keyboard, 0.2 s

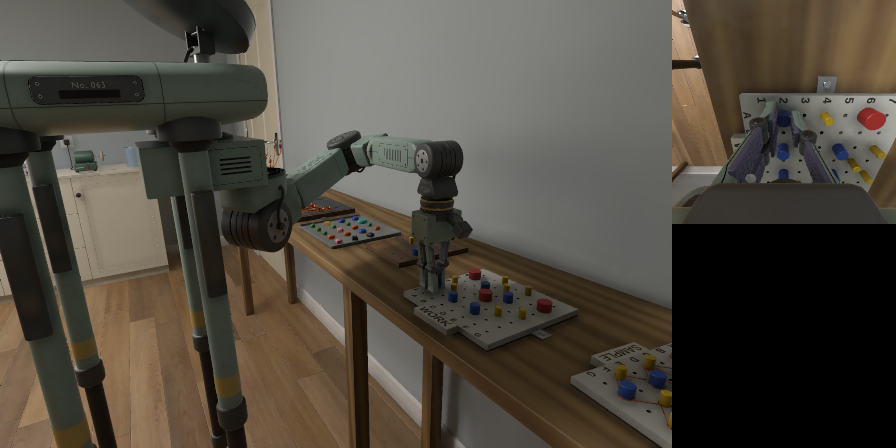R 187 347 758, 0 100 0, 89 0 45, 16. Base. Camera 383, -1 28 96, 100 4 0

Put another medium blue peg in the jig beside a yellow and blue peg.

> f1 z15
